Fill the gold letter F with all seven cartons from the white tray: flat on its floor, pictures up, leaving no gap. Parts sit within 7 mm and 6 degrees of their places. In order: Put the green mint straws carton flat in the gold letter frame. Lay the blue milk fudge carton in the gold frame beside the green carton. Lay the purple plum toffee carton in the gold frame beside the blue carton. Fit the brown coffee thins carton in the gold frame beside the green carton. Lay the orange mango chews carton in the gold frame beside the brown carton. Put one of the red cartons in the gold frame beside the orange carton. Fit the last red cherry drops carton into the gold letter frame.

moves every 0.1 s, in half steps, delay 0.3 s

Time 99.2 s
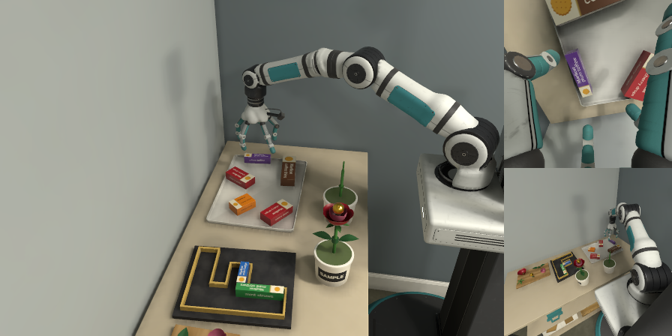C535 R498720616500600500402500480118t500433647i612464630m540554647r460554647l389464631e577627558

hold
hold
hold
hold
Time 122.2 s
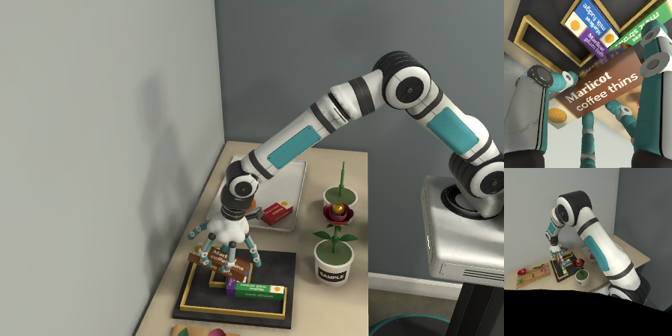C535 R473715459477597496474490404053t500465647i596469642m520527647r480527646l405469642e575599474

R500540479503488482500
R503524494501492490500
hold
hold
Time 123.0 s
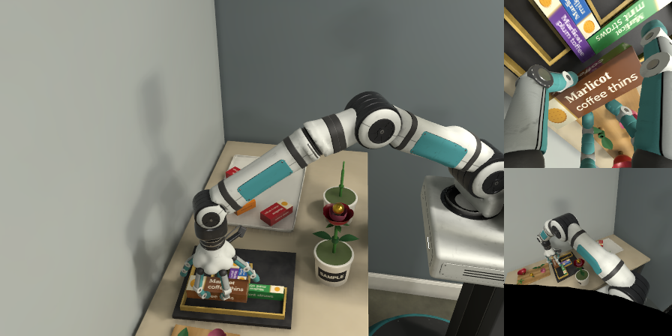C535 R471726448500600499488499401053t500465647i596469642m520527647r480527646l405469642e561619466

R499518503501500497500
R501516502
R502516503
R503518505
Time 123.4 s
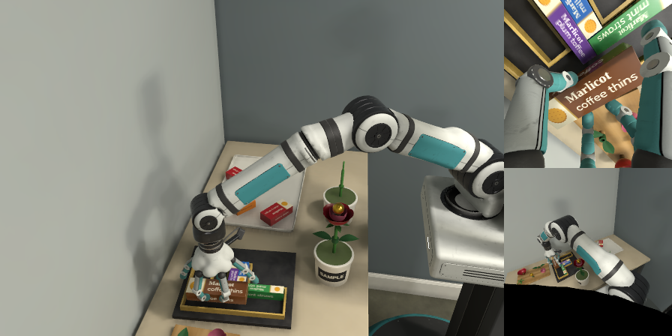C535 R471729448502600500488500401053t500465647i596469642m520527647r480527646l405469642e560621466

R503520505
R504522502
R503518501
R503514501t500505498m499497498r501498499
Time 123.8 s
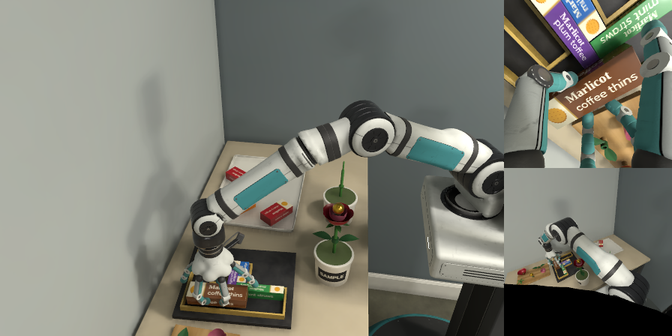C535 R470733448503600500488500401053t500465647i596469642m520527647r480527646l405469642e559624466

R503508501t500502500m500499500r500499500
Rt500499500m500501500r499500500
Rr499500500
Rt500499500m501501500r499501500
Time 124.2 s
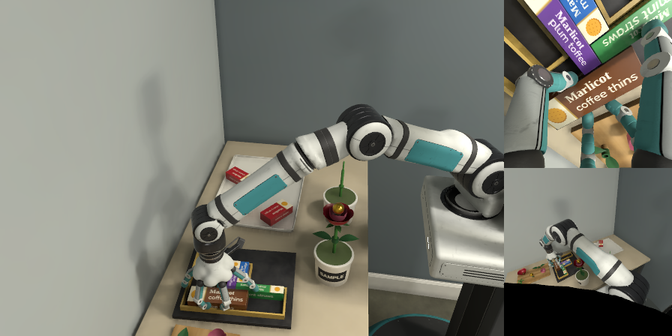C535 R470737448503600500488500401053t500465647i596469642m520528646r480528646l405469642e557626466

Rt500499500
Rt500497500m502502500r498503500
Rt500496500m503503500r498503500
Rt500497500r498503500
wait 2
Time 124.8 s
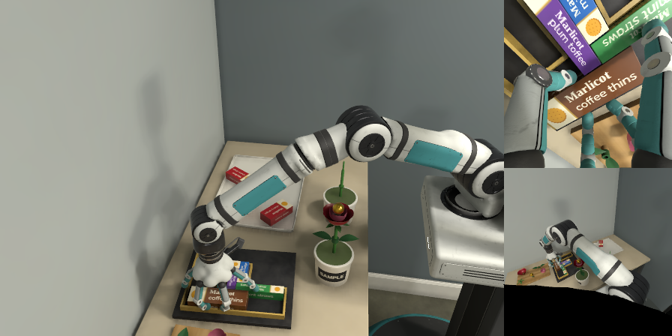C535 R471737448503600500488500401057t500462647i596469642m521529647r478529647l405469642e557627466

Ri498501501
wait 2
R498486504499504503500
R494472506502512503500
R492468509504522507500i502499499m501501500l497499498
R490474510507530508500t500501500i510497493l490497494
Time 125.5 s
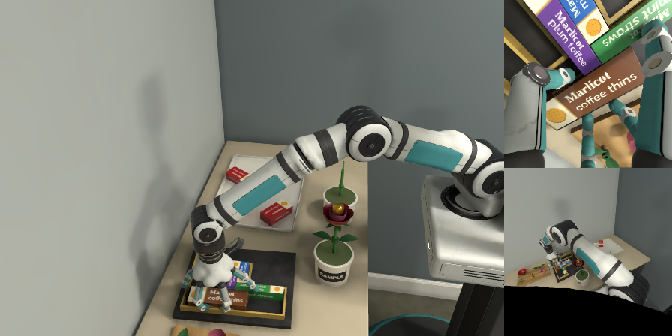C535 R471737448504600500488500401064t500459647i596469642m523532647r476532647l405469642e557627466

R485480513507534508500i513496491l487496491
R480482514507534508500i512496491l488496491
R479484516508534507500i509497493l492497493
R479488516508534507500i506498495l495498495
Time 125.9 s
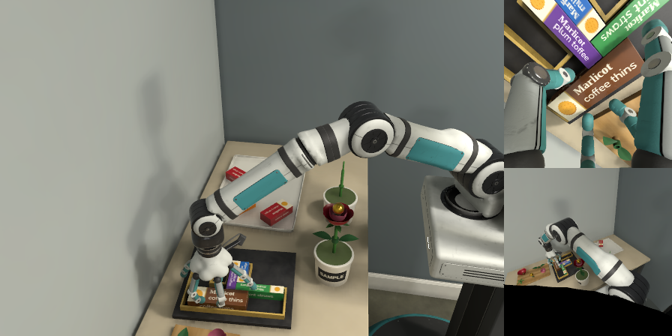C535 R468732450500600503473503404064t500459647i598468641m524533647r476532647l401468640e558624466

R478492517508534507500l497499497
R476494518508534507500i502499498
R478496517507534508500
R478500517507534508500
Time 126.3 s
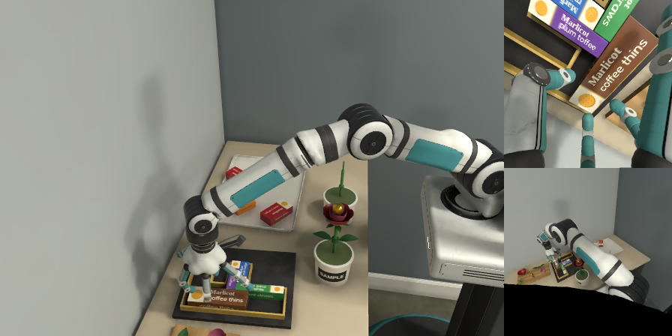C535 R463729453497600509448506415064t500460647i611464631m524533647r476532647l389464631e558626466

R479502516508534507500
R481506515508534507500l499500500
R484508512508532507500
R487510510507530508500
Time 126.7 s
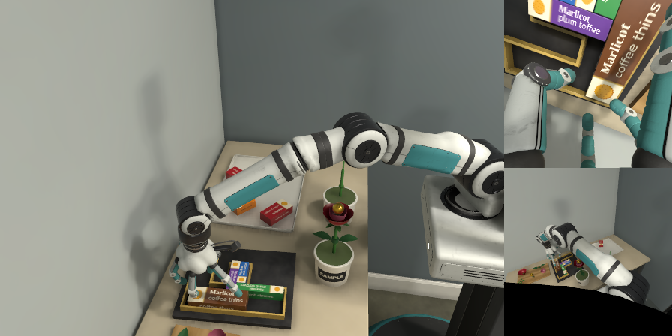C535 R458729457495599516428507431064t500460647i613463629m524533647r476532647l388463629e555631466

R492514509506522506500
R493516508502510503500
R500516504500504500500
R506512503
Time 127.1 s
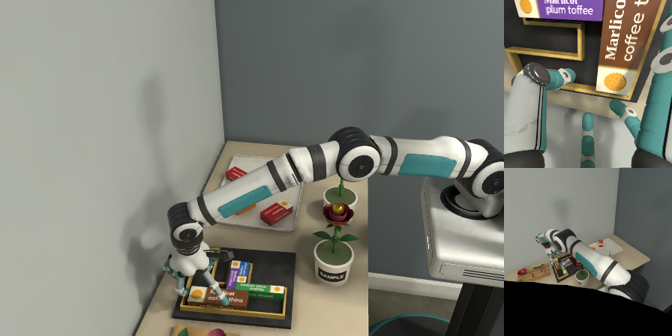C535 R453731460495597523413507452064t500460647i613463629m524533647r476532647l387463629e553640465

R516508500
R525500499
R537496497
R548496495
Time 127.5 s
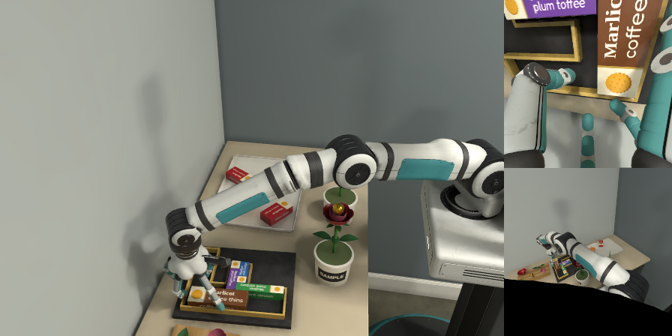C535 R453735461496597524410507457064t500460647i613463629m524533647r476532647l387463629e552644465

R556498493
R558498492
R556498493
R554498494
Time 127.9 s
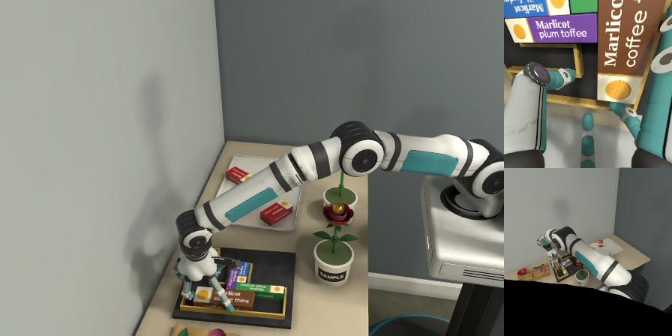C535 R460735460495597524410507457064t500460647i613463629m524533647r476532647l387463629e555633464

R546500496t500496501
R534500499500500500500t500496501
R525500499t500496500
R522500499
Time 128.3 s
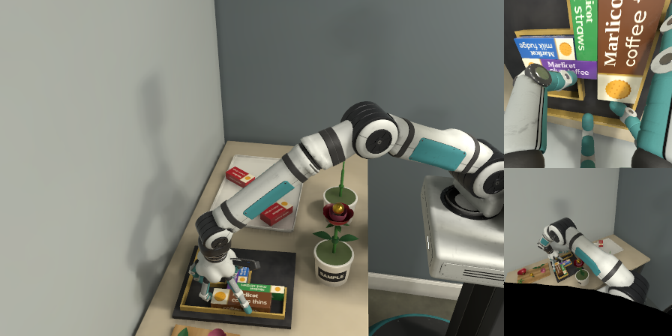C535 R471735458495597524410506456063t500463646i613463629m524533647r476532647l387463629e560622463

hold
hold
R503500501
hold
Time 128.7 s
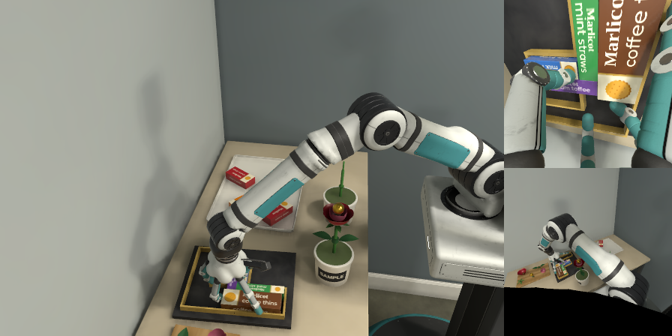C535 R477735458495597525410507456064t500460646i613463629m524533647r476532647l387463629e563617463

R503496501t500496501m501501500r499502500
R502474503t500492501m504504500r497505500
R501448509498500501500t500488500m506508499r495508500
R497428527495500503500t500490500m507509500r493509500
R498424545494502506500r494508500
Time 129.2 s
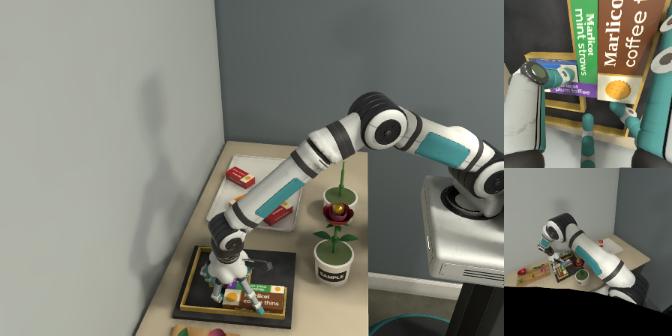C535 R478735457496597525410507456067t500457647i613463629m524534647r476533647l387463629e563617463

R499436554494500517500t500498500m503504500r496505500
R501454557494496529500
R503464570494494534500
R505468580495496535500
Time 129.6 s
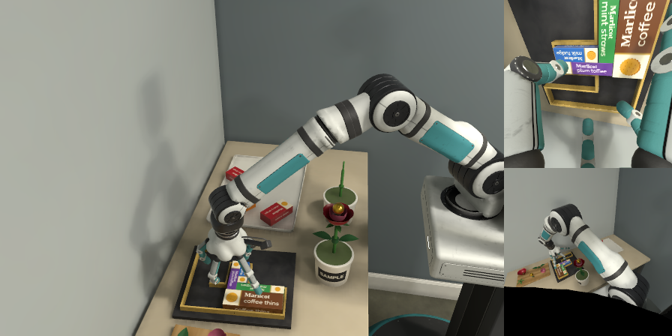C535 R477720464491597521410502457090t500446647i613463629m531542647r469542647l387463629e568609467

R505472592495500528500
R505476601498502520500
R504482606498504513500
R506486607501504509500
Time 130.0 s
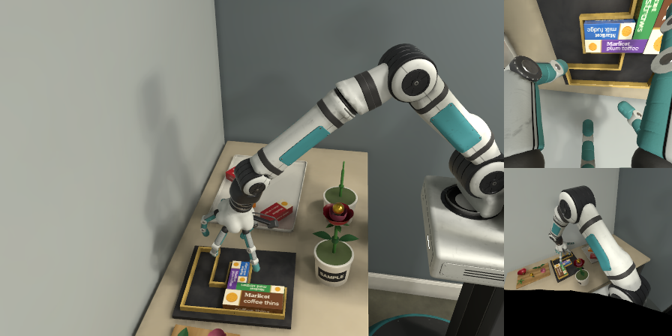C535 R476713480467593516414478454092t500446647i613463629m532543647r468544647l387463629e579596475

R509490608501506506500
R509492608500506504500
R509496608499506503500
R509500608500506500500
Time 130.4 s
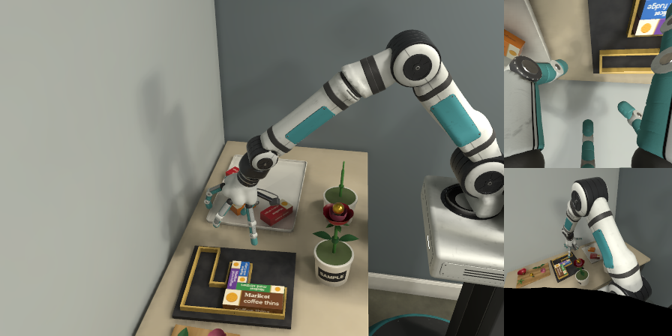C535 R477710503459590516415470457092t500446647i613463629m532543647r468544647l387463629e583592485

R511504607498506492500
R512510604493508481500
R512514597488508472500
R511516586486504469500
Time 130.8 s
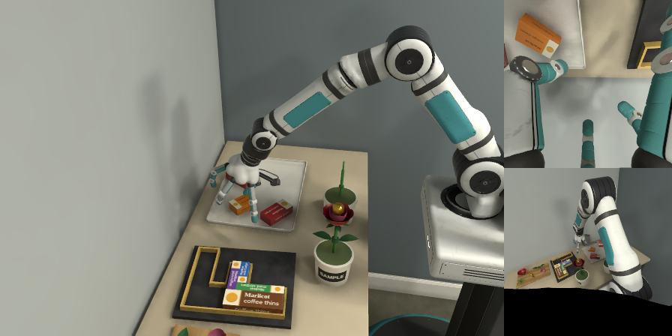C535 R478709526460590518413469461092t500446647i613463629m532544647r468544647l387463629e584593494

R511520575486504469500
R511526563485504470500
R511530542484502472500
R508532526487502477500
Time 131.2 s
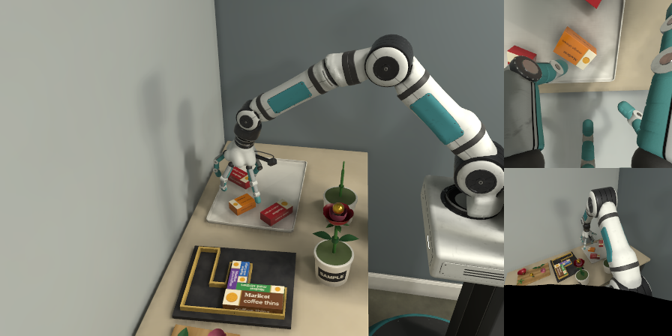C535 R480713544477597512408482466092t500446647i613463629m532543647r468544647l387463629e577601504

R504520511495500487500
hold
R502496499500500500500
hold
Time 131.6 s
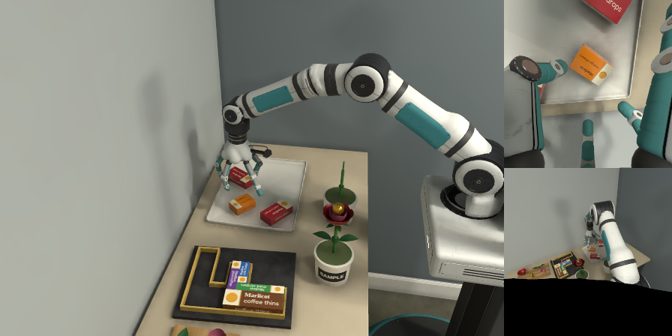C535 R483719554498600501405498469092t500446647i613463629m532544647r468544647l387463629e569615513

hold
hold
R503498501
hold
R504498502
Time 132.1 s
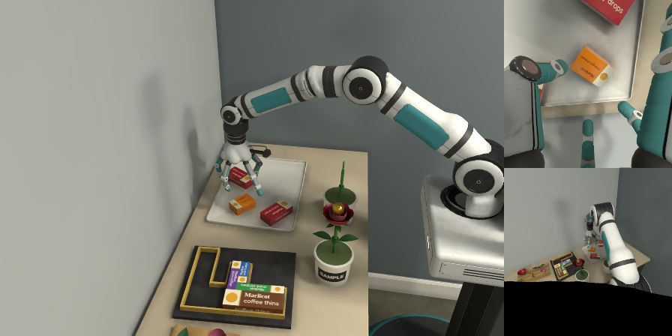C535 R483720554500600500405500469092t500446647i613463629m532544647r468544647l387463629e568617514

hold
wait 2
R502522499
R501544497
R501558497
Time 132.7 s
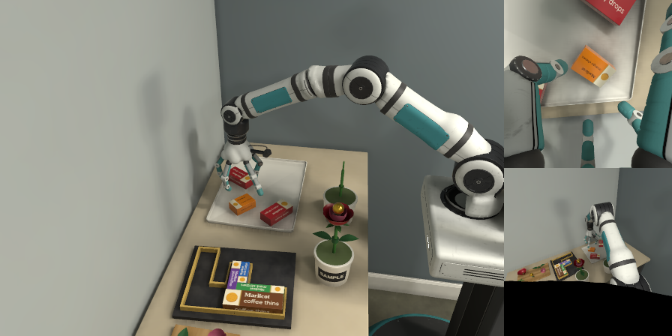C535 R483720554500600500405500469092t500446647i613463629m532544647r468544647l387463629e568617514

R499556498
R502550499
R502540499
R503532501
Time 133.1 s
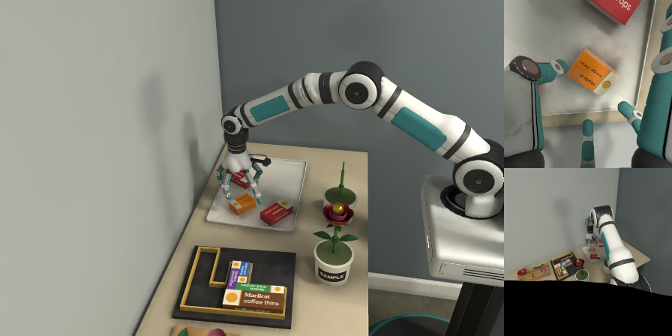C535 R483730554500600500405500469092t500446647i613463629m532544647r468544647l387463629e566621515

R503524501
R503514501
R502502499
hold
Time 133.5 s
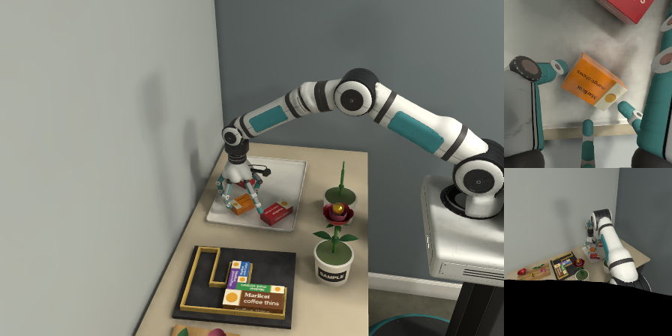C535 R483739554500600500405500469092t500446647i613463629m532544647r468544647l387463629e564626516

Rt500502500m499499500r501498500
Rt500505500m497496500r503496500
Rt500509500m495493500r505493500
Rt500505500m494492500r504495500
Rt500505500m497496500r503496500
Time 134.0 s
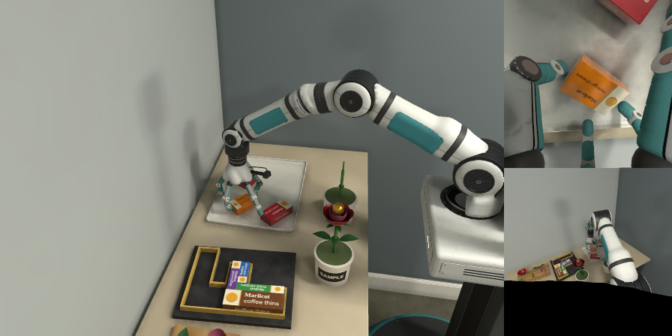C535 R483740554500600500405500469090t500447647i613463629m532543647r469543647l387463629e563627516

Rt500501500m500499500r501499500
Rt500506499i498501502m499497499r502497499l501500501
Rt500507498i494502505m497496499r503497499l505501504
R503496501m496494499r503496499l506502505
R503480501t500506499i494502505l506502505
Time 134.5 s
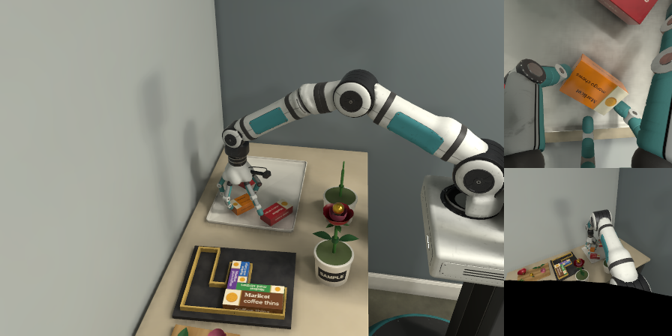C535 R483740554500600500405500469078t500453647i613463629m528538647r473537647l387463629e563627516

R502462499i494502505m497492498l506502505
R502450499i494502505l506502505
R502450499i494502504l506502505
R501466502i495502504m497493499l505502503
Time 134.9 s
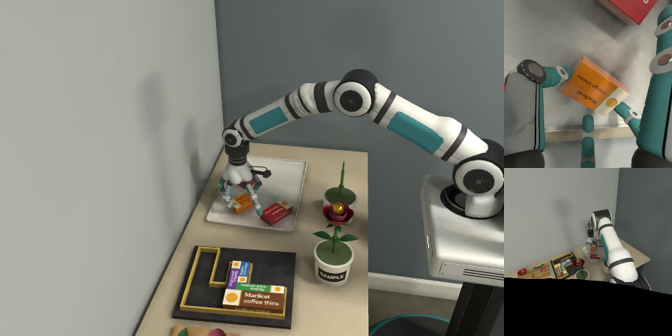C535 R483739554500600500405500469073t500455646i607465634m527539647r476534646l393465634e564626516

R503488501i496501503l502501501
Ri496501502
Ri499500500l503501502
R502494499501500502500
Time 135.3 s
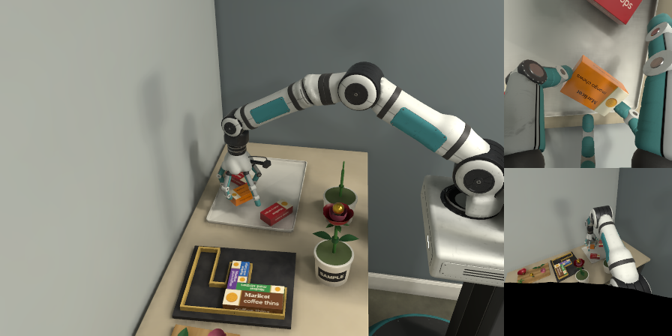C535 R483730554500600500405500469073t500455647i600468639m527539647r476533646l399467639e566621515

R501482497504498507500i498501501l504501502
R500468493507496517500
R499456482511492524500
R495448468514490529500i498501501l501501501
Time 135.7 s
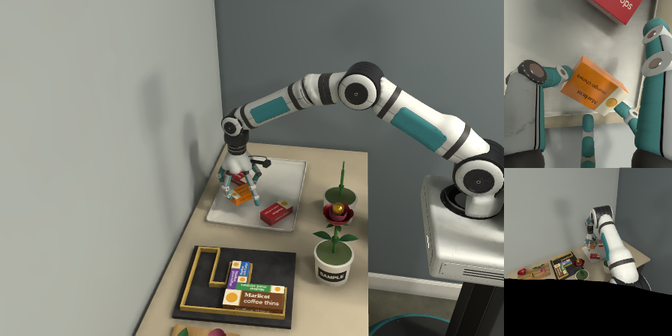C535 R483729554500600500405500469073t500455647i598468641m527539647r476533646l402468641e566621515

R490452455514490531500
R486460443514488531500
R483466431513486530500
R482470420512482528500
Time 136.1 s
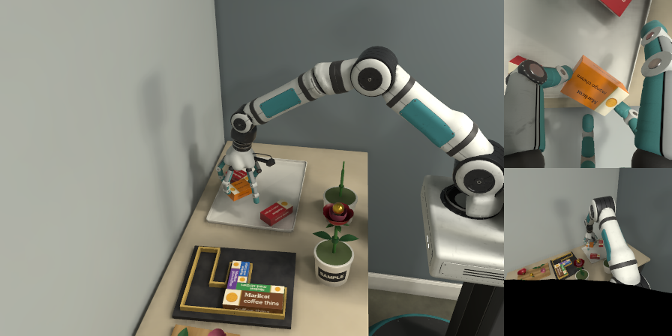C535 R481721550483598508408487464073t500455647i595469642m527539647r476533646l405469642e573608510

R482474409509480523500
R481478403507478517500
R479482399505478509500
R480488398502478503500
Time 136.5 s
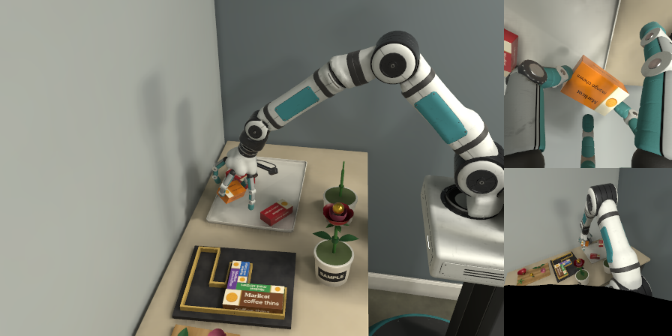C535 R477713536460591514417471452073t500455647i594470643m527539647r476533646l405470643e580597500

R482490397503476501500
R482494397503476501500m498492499
R484498396502476499500
R485502398502476499500
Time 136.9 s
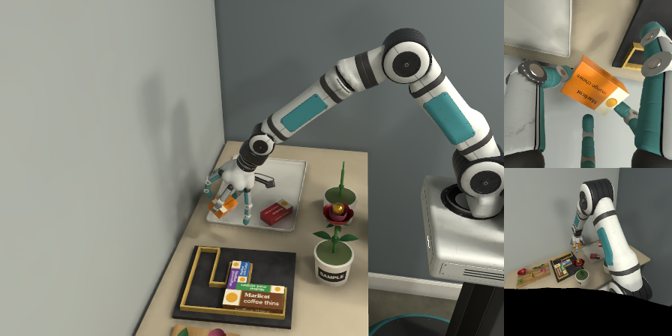C535 R472710514451587510429467438073t500455647i594470643m527539647r476533646l405470643e582594492

R487504397501476495500
R488508399500478488500
R488512403501480481500
R490516411501482474500m495493498
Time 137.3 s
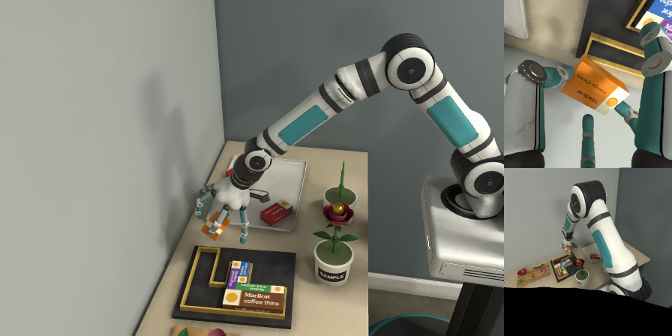C535 R467710491450587504441469425073t500455647i594470643m529539647r476533646l405470643e581594484

R493520421503482468500
R495524431503484466500
R497532442503488466500
R499540454504490467500
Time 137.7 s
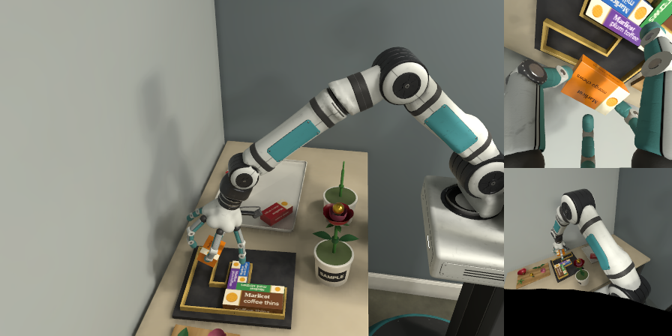C535 R465713469463593498449478417073t500455647i594470643m528539647r476533646l405470643e574600477

R500542472504492470500
R501538486502492476500m498492499
R502522496502496487500
R503506501
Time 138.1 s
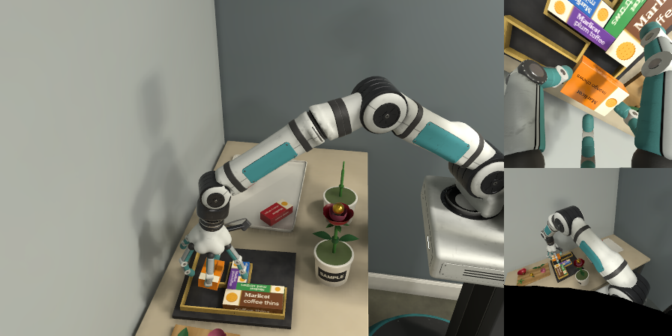C535 R464720456488599499454494411073t500455647i594470643m527539647r476533646l405470643e563614470

hold
hold
hold
R501498502
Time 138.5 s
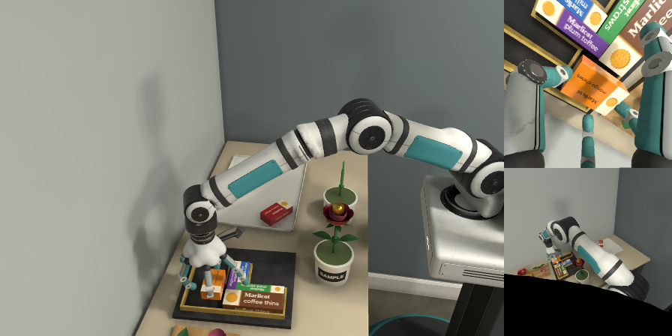C535 R465726454500600501457500410073t500455647i594470643m528539647r476533646l405470643e558624469

R501502502
R501512502497500499500
R501518502
R501516502
R504516502
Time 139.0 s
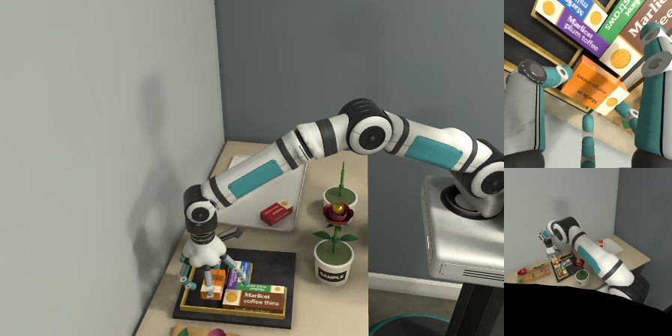C535 R465727454500600501457500410073t500455647i594470643m528539647r476533646l405470643e558624469

R505516501
R505518501
R503522501t500505499m496493498
R503522501
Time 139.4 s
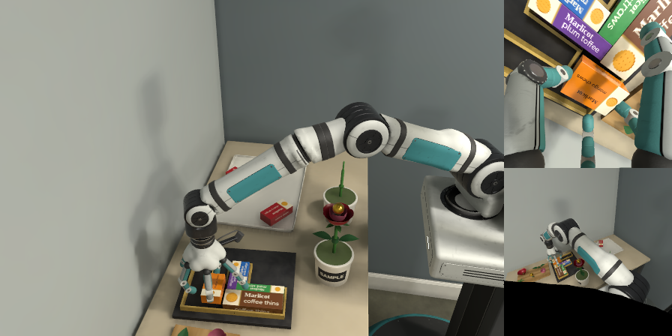C535 R464731454500600499457499410073t500455647i594470643m528539647r476533646l405470643e557626469

R503518501
R503510501t500503500m498496500
Rt500501500m501500500
R504506502t500499500r500501500
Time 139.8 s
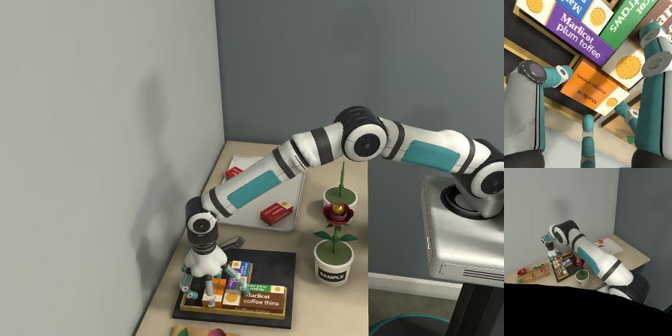C535 R465736454500600499457500410073t500455647i594470643m528539647r476533646l405470643e556629469

Rm501500500r499501500
Rt500499500m501500500r499502500
Rt500499500m501501500r498502500
Rt500495500i499500501m503504500r497504500l499500499
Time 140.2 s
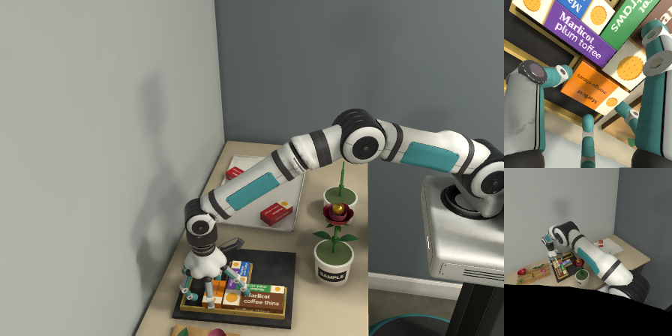C535 R465737454501600499457500410075t500454647i596469642m529540647r476533646l405470643e555630469

Rt500494500i507497495m503504500r495507501l491497494
Ri510496493l487496491
Rt500498499i513495491m500500499l488495491
Ri514495489m499499500r498502500l490496492
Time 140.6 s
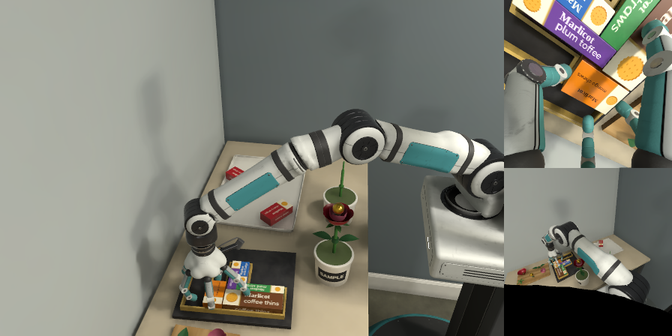C535 R465737454501600499457500410079t500452647i596469642m530541647r474536646l405470643e555630469

Ri511497491l493497494
Ri504499496
Ri500501500
Ri499500500l499500499
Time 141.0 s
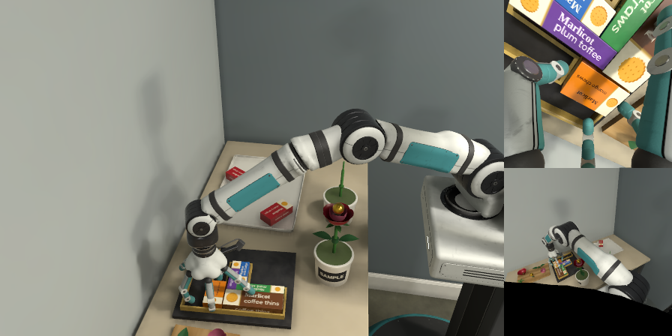C535 R465738454501600499457500410088t500448646i610464632m531543647r470541647l392465633e555630469

Ri502499498l499500499
hold
R501484502
R501458502i501500499
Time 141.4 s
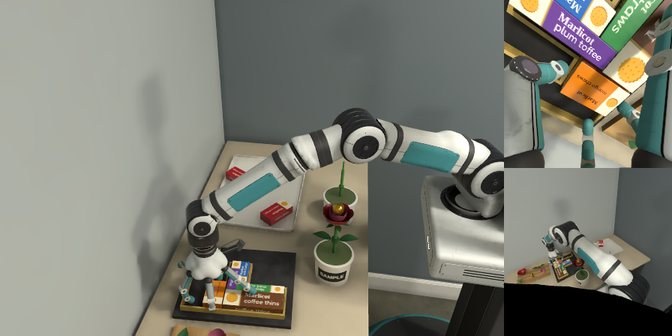C535 R465738454500600499457499410089t500448646i611464631m531543647r469542647l388463630e555629469

R502442508499502505500t500503501m498497500r502497500
R503440517497502515500t500507501m497496500r503496500
R500442532497502523500t500505500m497496500r503496500
R501444550496504530500t500505500m497495500r503496500
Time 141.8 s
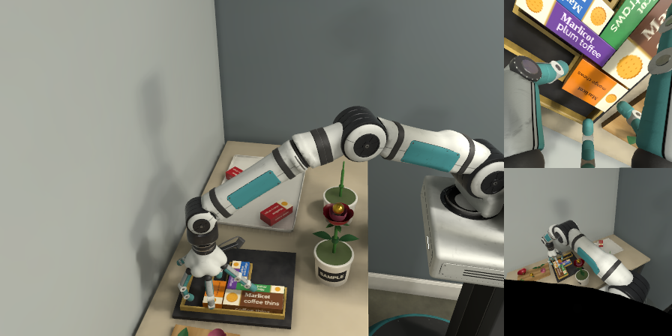C535 R465734454500600499457499410089t500448646i613463629m531543647r469542647l387463629e556627469

R502452568497506534500t500505500i502499498m497495500r503496500
R504458583499506535500t500503499m499498499r501498499
R505464592501506534500t500506499i499500500m497496499r503495499l504501504
R507468600505506532500t500501500i501500498m499499500r501500500l499500500
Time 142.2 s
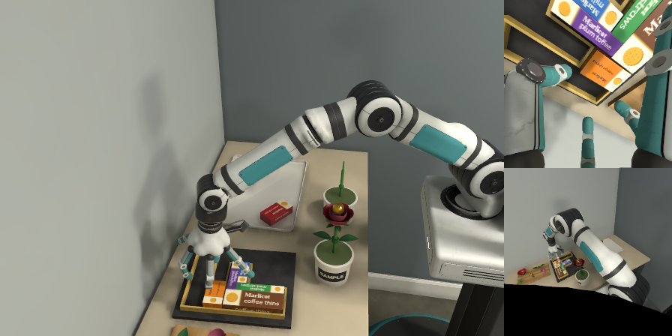C535 R464722460484599497456490411078t500454647i611464631m528538647r472538647l387463629e564612473

R510474605505508525500t500503500i501500499m498497500r502498500l501500501
R510480605506508518500t500498500i502499498m499500500r500500501l499500499
R511484607507508512500t500499500
R511486607506510506500i504499496m500501500l498499498
